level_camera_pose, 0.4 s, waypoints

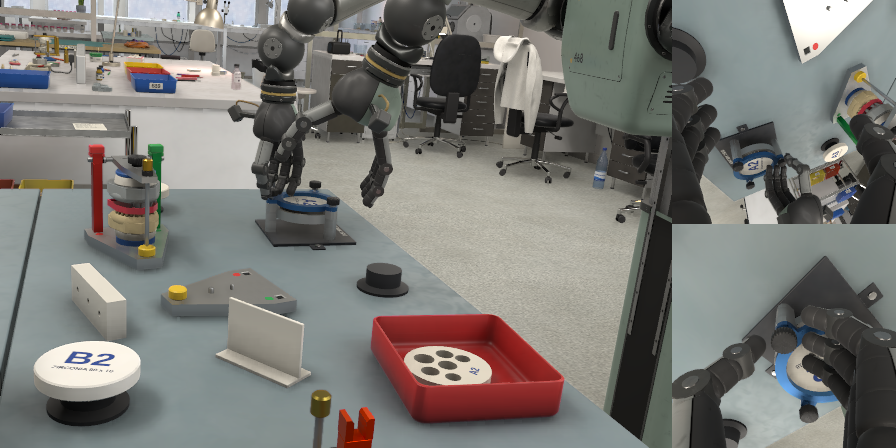R -85 296 1248, 0 100 0, 39 0 92, 30, tips 0 -24 145, 23 23 146, 0 23 147, -23 22 146. L 6 206 994, -39 91 17, -92 -37 -14, 112, tips 0 66 145, 23 -64 147, 0 -64 147, -23 -64 146. Base. Camera 1241, 2 27 96, 100 -8 0
R479574562500600500539500592030t500500500i500500500m500500500r500500500 L502552499461591517408463486112t500500500i500500500m500500500r500500500 B500500500

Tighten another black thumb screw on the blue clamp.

R479574562500600500449500586030t500499500m500501500 Lm500499500
